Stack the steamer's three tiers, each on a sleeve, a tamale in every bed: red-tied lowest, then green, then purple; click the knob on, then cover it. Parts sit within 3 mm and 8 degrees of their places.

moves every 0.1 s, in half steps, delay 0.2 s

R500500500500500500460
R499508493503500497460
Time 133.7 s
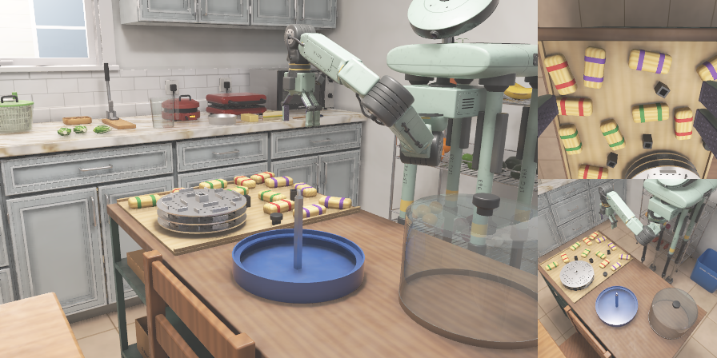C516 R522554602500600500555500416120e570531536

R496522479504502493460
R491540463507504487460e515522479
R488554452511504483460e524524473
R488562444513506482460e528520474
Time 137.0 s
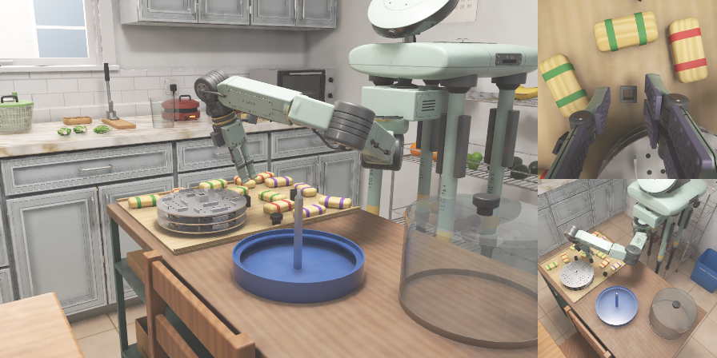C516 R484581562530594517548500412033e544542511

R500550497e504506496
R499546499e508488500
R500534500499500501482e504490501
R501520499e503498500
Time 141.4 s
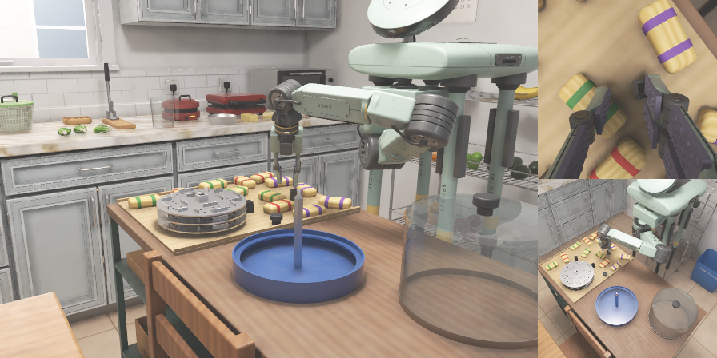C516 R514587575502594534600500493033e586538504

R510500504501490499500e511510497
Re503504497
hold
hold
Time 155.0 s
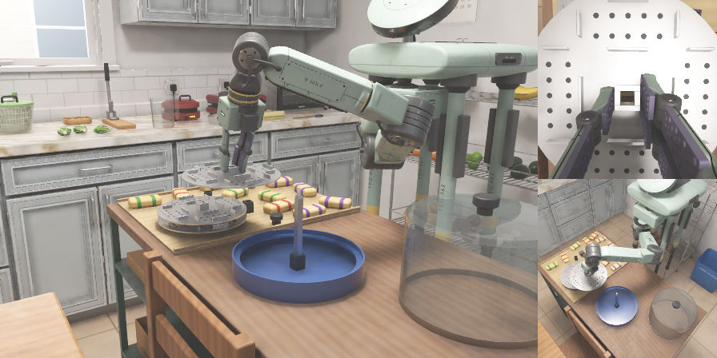C516 R482560504482594528584500555024e574538504

R573464417e527484507
R570464417e517488506
R567464420e509486506
R570466420e503486506
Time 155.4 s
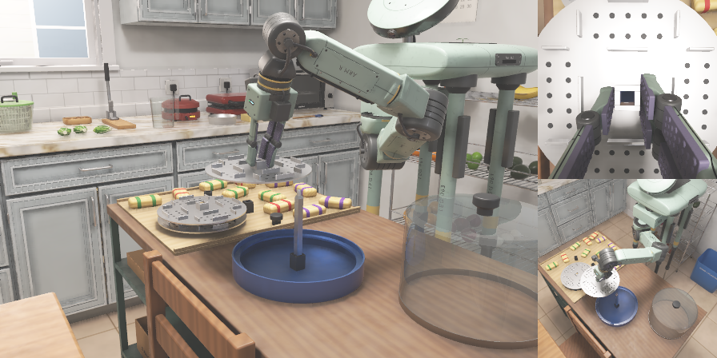C516 R497553487482594528584500555024e581535505

R566486424e503488506
R557510430e509490506
R535532459e518504498
R514542483e523516494
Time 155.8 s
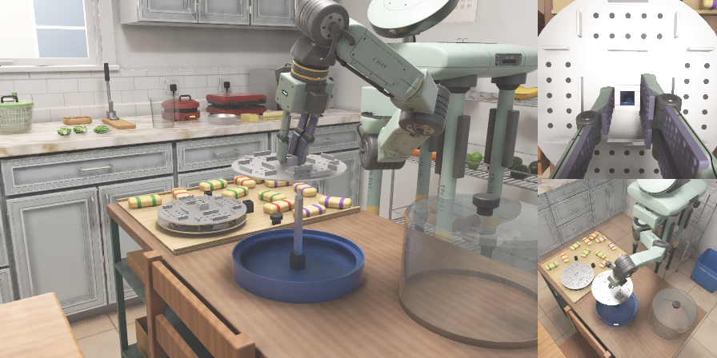C516 R512548470482594528584500555024e583532506

R504530496499502499500
R500510500
hold
hold
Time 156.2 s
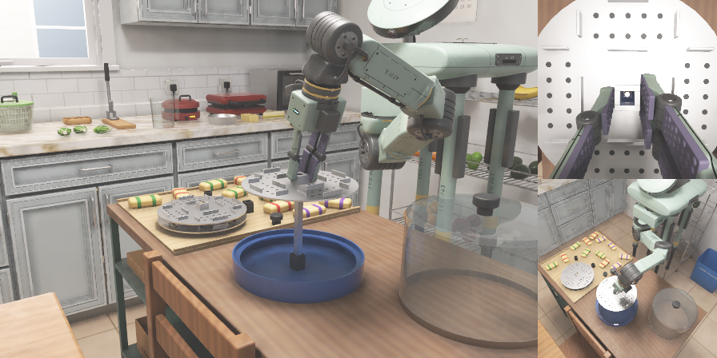C516 R515555466482595527584500554024e586534506

R500504500500498500500
R500512500
R501518499
R500518500
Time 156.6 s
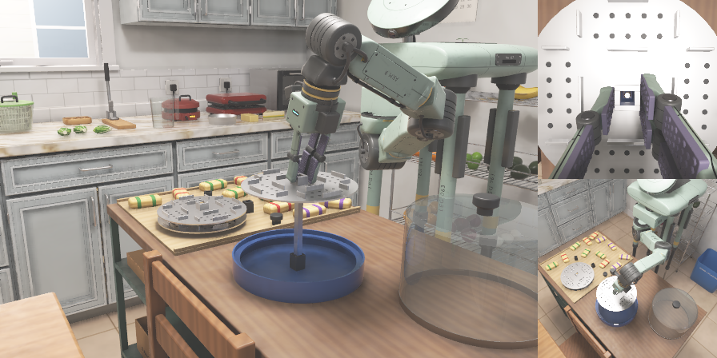C516 R515556466482595527584500555024e587534506

R500520500
R500522500
R500532500
R500540500
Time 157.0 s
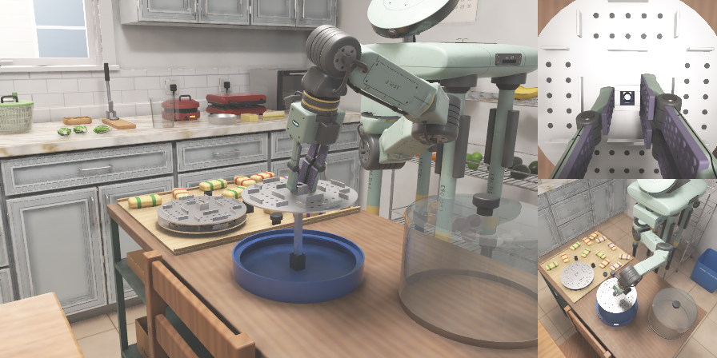C516 R515561466482595527584500554024e589536505

R500552500
R500562500
R500566500
R501568499
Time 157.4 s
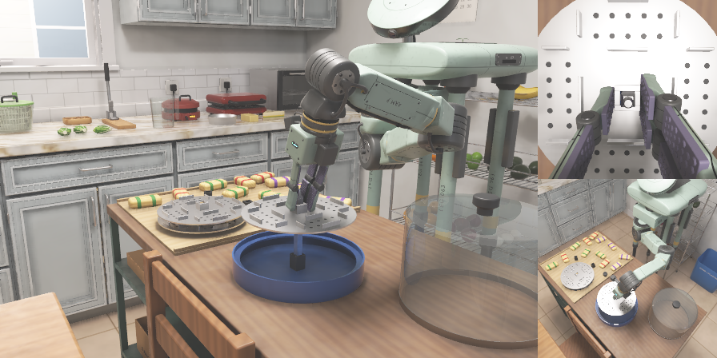C516 R515571466482595527584500555024e592541503

R500560500
R501552501
R500538500
R500522500
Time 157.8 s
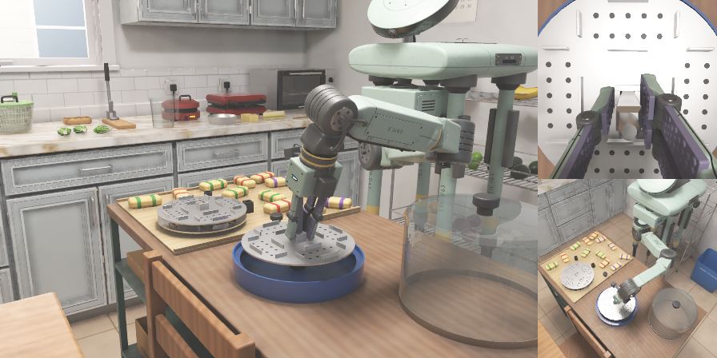C516 R515586466482595527584500555024e596548502

R500508500
R500502500500500500512
hold
hold
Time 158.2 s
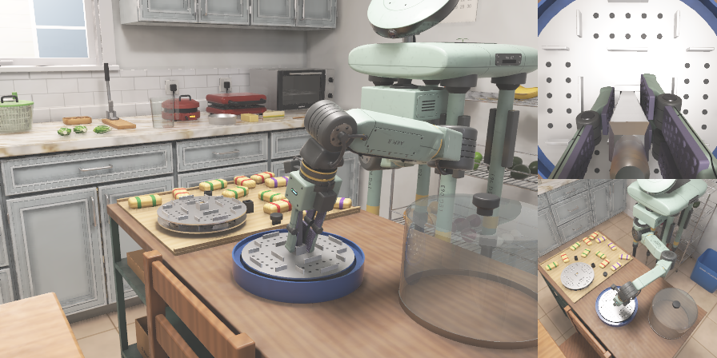C516 R515590466482595527584500555024e597552501

hold
hold
hold
hold
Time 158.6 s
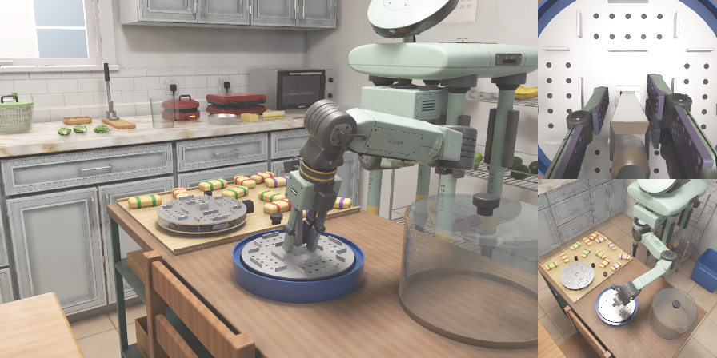C516 R515590466482595527584500555036e597552501

hold
R500474500
R500444500
R501418501
R501406501e477448512
R500398500500498500500e472442514
